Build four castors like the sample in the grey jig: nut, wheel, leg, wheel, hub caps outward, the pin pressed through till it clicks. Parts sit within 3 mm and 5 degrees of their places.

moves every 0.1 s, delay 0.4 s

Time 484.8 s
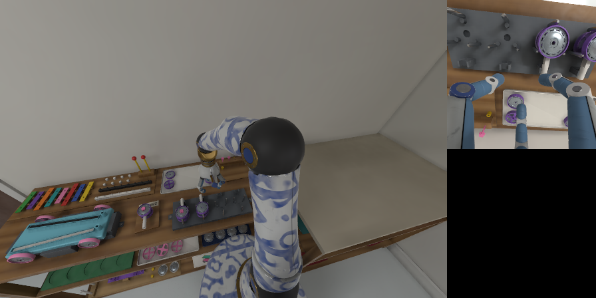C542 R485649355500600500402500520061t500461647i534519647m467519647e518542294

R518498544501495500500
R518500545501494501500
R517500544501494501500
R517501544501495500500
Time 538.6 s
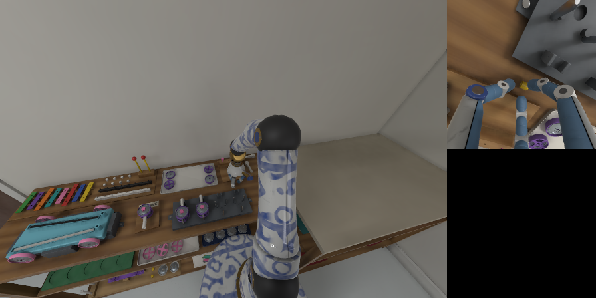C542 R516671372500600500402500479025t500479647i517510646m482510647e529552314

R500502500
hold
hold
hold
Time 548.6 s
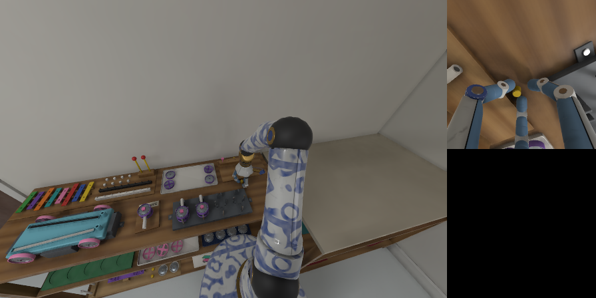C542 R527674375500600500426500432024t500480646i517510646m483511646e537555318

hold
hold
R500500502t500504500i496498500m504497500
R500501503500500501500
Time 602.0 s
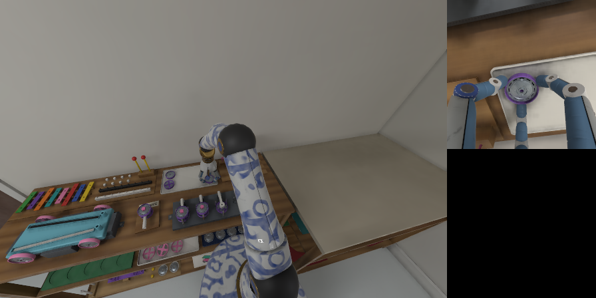C542 R480673381500600500411500545052t500466647i529517647m470517647e507562322

R501493500
R501487498
R502482496
R504477491
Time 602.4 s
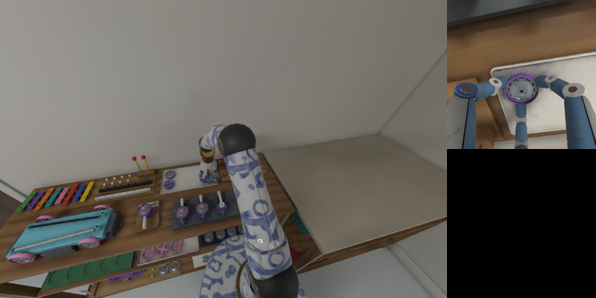C542 R480673381500600500411500545050t500467647i528517647m470517646e507562322

R506474485
R510473476
R514474469
R517478463
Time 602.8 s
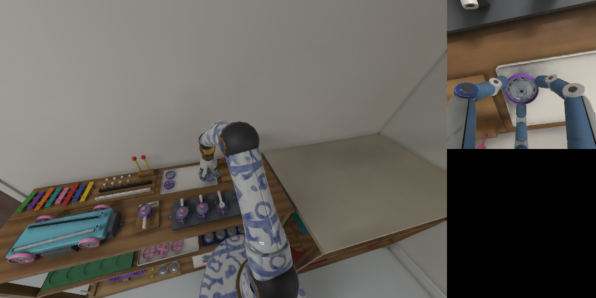C542 R481667379500600500411499546050t500467647i528517647m470517646e509559319

R518483460
R518488459
R519493459499499499500
R518497462
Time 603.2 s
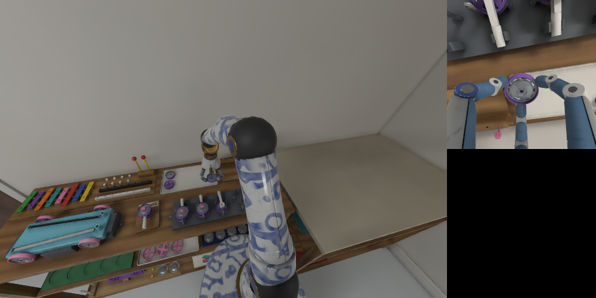C542 R486655368499600501411499546050t500467647i528517647m470517646e513549308

R514500468499500499500
R510503476
R507504485
R504503493
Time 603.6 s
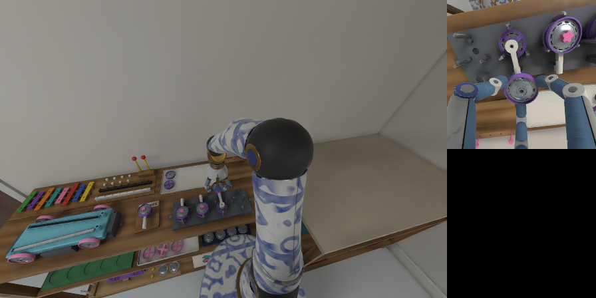C542 R494651350499600501411499545050t500467647i528517647m470517646e520540291

hold
hold
hold
R500504492
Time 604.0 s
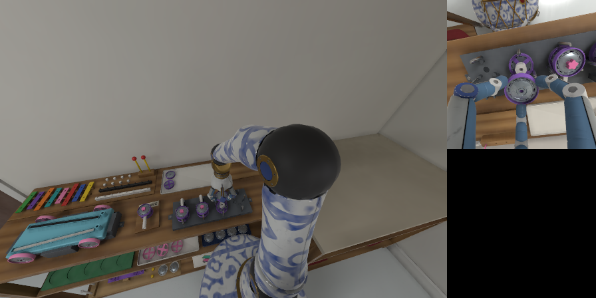C542 R498652340500600500411500545050t500467647i528517647m470517646e523538283

R500509485
R500511489
R500512496
R500512500
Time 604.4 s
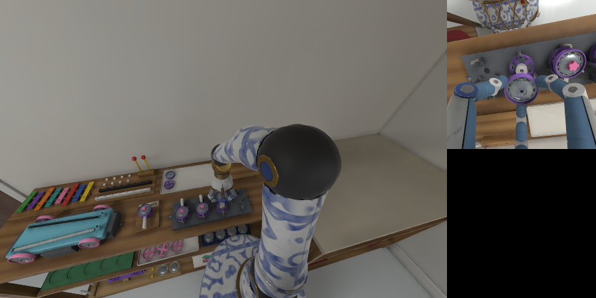C542 R498653340500600500411500545050t500467647i528517647m470517646e523538283

R500510500
R500507500
R500504500
hold
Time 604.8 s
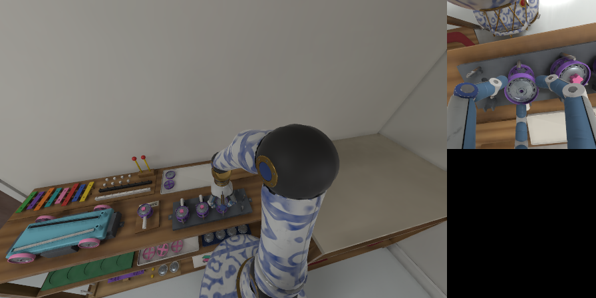C542 R498657336500600500411500545050t500467647i528517647m470517646e522538283

hold
hold
R500500501t500504499i495497499m505497499
R500501501t500499500i499500500m501500500
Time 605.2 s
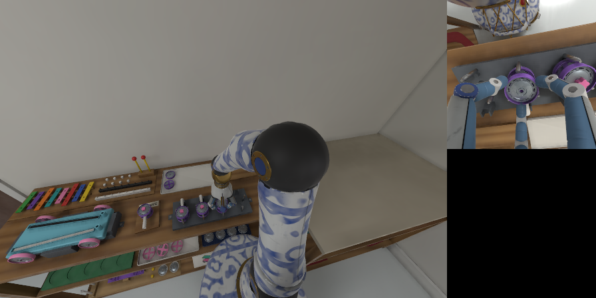C542 R498661336500600500411500545050t500467647i528517647m470517646e521539285

Ri501500500m499500500
Rt500498500i501501500m498501500
Rt500498500i501501500m498501500
R500498500t500497500i502501500m498501500
R501494501t500496500i504502500m498501500
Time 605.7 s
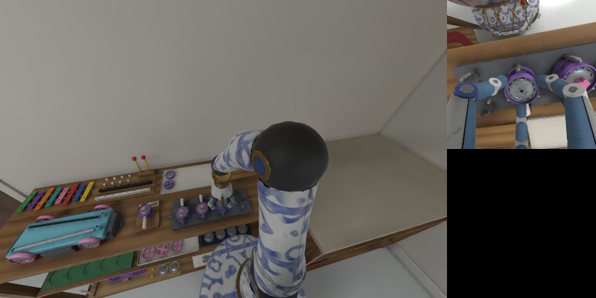C542 R498661336500600500411500545052t500466647i529517647m470517647e521539286

R502490504m498501500
R504486510
R506484517500501500500m499501500
R510484528500502500500
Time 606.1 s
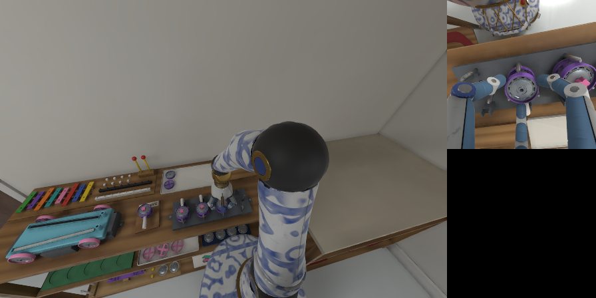C542 R498660336500600500411500545057t500463647i531518647m468518647e521539286

R513486537500502500500
R515488543500502500500
R517490547500502500500
R518492550501502500500
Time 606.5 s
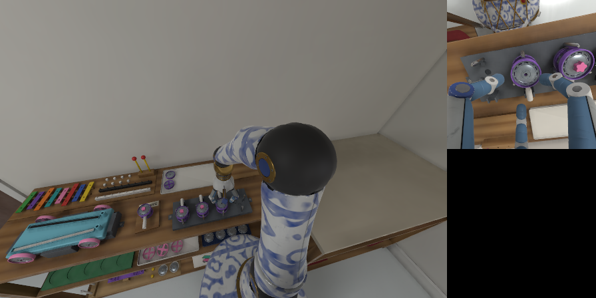C542 R500654342500600500411500546062t500461647i534520647m466519647e523538284

R518494550501503500500
R518496550501503500500e498516533
R518497550501502500500
R518498551501502500500
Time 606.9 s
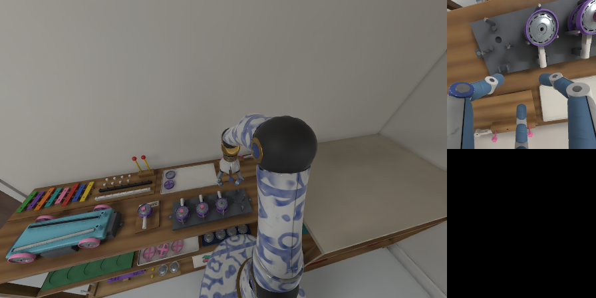C542 R508649362500600499413500549062t500461647i534520647m466520647e523541294

R519500550501503500500
R519501550501503500500
R518502549501502500500
R516504544501502500500
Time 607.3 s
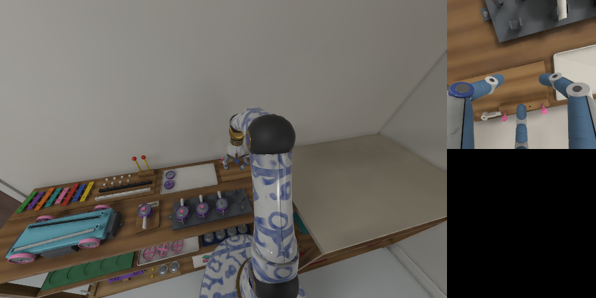C542 R516647384500600499415500552062t500461647i534520647m466520647e523549309

R513506538501502500500
R509507528
R506507517501501500500
R503504507
